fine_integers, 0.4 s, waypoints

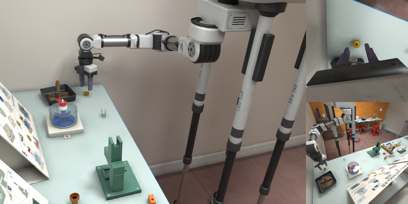R 626 -390 52, 0 0 -100, -50 87 0, 46. Base. Camera 870 985 743, -36 -80 -48, -93 36 8
62591,-38966,5154,-8093,30306,37,4640,0,0,0

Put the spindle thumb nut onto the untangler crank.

62565,-39155,1922,-8094,30275,-97,4639,-10,12,-1
